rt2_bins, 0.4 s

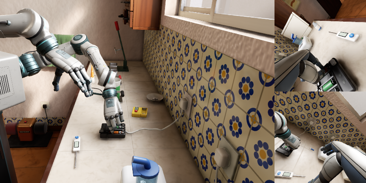R 589 0 272, 0 0 -100, 94 35 0, 93, tips 15 -10 122, 21 103 119, 4 105 123, -13 105 119, -28 101 98. L 631 169 40, 20 12 -97, -57 82 -2, 0, tips 17 -43 121, 21 -56 121, 6 -36 87, -9 -32 79, -18 -32 70. Camera 1059 -455 538, -42 82 -39, 88 48 5

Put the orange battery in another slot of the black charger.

0 128 128 128 128 128 128 0 128 128 128 128 128 128 128 128 128 128 128 128 128 128 128 128 128 120 128 128 128 255 127 126 127 128 127 127 128 128 128 128 128 128 128 128 128
